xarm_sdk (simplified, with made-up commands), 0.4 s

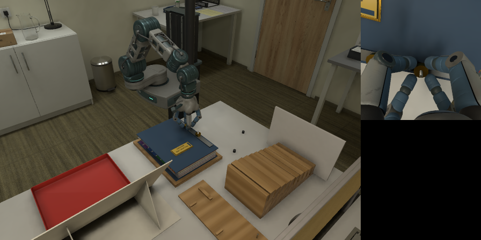R 223 431 840, 0 0 -100, -60 -80 0, 27, tips 0 -23 157, 22 0 158, 0 23 157, -23 0 157. Base. Camera 929 1134 1597, -55 -59 -59, -72 69 -1
arm.set_servo_cartesian([222.6, 431.2, 839.9, 179.9, -0.1, -36.7])
arm.set_gripper_position(142)
arm.move_thumb(0.0, -22.7, 156.9)
arm.move_index(22.1, 0.0, 157.6)
arm.move_middle(0.0, 23.1, 157.0)
arm.move_ring(-23.3, 0.0, 157.5)
base.move(0.0, 0.0, 0.0)

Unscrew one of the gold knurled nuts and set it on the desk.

arm.set_servo_cartesian([221.7, 430.8, 839.7, 180.0, 0.0, -89.8])
arm.set_gripper_position(185)
arm.move_thumb(0.0, -27.1, 157.0)
arm.move_index(27.7, 0.0, 157.7)
arm.move_middle(0.0, 28.0, 157.1)
arm.move_ring(-27.2, 0.0, 157.6)
base.move(0.1, 0.0, 0.0)
